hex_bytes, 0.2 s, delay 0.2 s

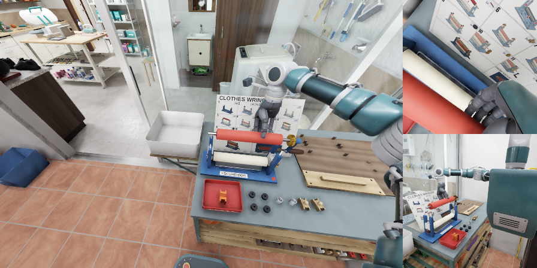R 229 396 375, -9 66 -74, 7 75 66, 37, tips 14 23 124, 21 75 126, 3 75 126, -12 75 122, -28 70 109. Base. Camera 635, 0 72 69, 100 0 0

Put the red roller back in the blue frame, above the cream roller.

80E9138E6808804813C6F800800800800800800800800800800800800800800800800800800
